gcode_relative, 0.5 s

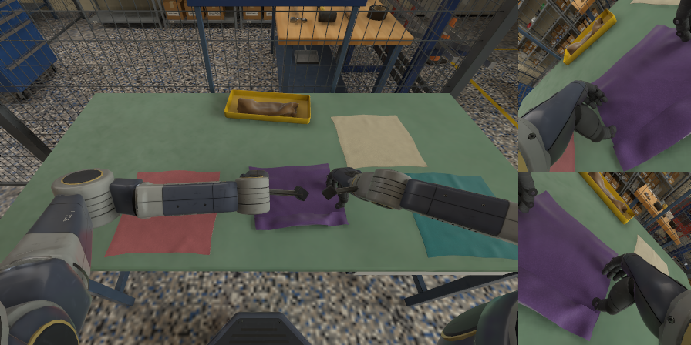R 473 -225 870, 2 0 -100, 99 12 2, 52, tips 15 13 124, 21 80 125, 4 80 125, -12 81 122, -28 83 109. L 465 -5 871, 2 0 -100, -100 3 -2, 52, tips 14 -13 124, 21 -80 125, 4 -81 125, -12 -81 122, -27 -83 109. Base. Head 0 52. Camera 109 -1 1451, 61 0 -79, 0 -100 0

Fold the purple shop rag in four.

T1 G91 G1 X-0.2 Y-0.4 Z-6.4 A0.0 B0.0 C0.0 S50.8
T1 M100 (thumb) -0.1 2.2 0.4
T1 M100 (index) 0.0 -2.1 0.0
T1 M100 (middle) 0.0 -1.8 0.5
T1 M100 (ring) 0.0 -1.9 0.0
T1 M100 (little) 0.0 -1.8 0.0
T2 G91 G1 X0.1 Y0.3 Z-5.8 A0.0 B0.0 C0.0 S50.7
T2 M100 (thumb) 0.5 -2.2 0.0
T2 M100 (index) 0.0 2.1 0.0
T2 M100 (middle) 0.0 1.4 0.0
T2 M100 (ring) 0.0 1.9 0.0
T2 M100 (little) 0.0 2.0 0.0
